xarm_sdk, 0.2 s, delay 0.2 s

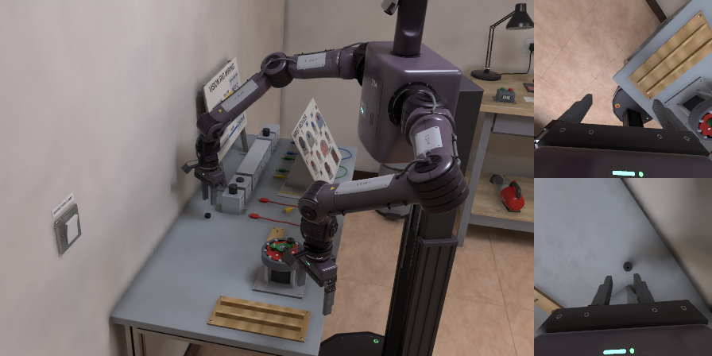R 565 -322 83, -1 0 -100, 56 -83 0, 38. L 328 321 171, -1 -1 -100, 36 -93 0, 109. Base. Camera 608 1370 1069, -13 -87 -47, -99 13 3
right.set_servo_cartesian([564.9, -321.7, 83.5, -179.8, 0.3, 34.4])
right.set_gripper_position(290)
left.set_servo_cartesian([328.2, 321.0, 170.5, 179.8, 0.5, 21.0])
left.set_gripper_position(840)
base.move(0.0, 0.0, 0.0)

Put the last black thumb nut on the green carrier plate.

right.set_servo_cartesian([572.2, -332.9, 48.6, -180.1, 0.1, 39.4])
left.set_servo_cartesian([328.3, 321.2, 170.6, 179.8, 0.5, 21.0])
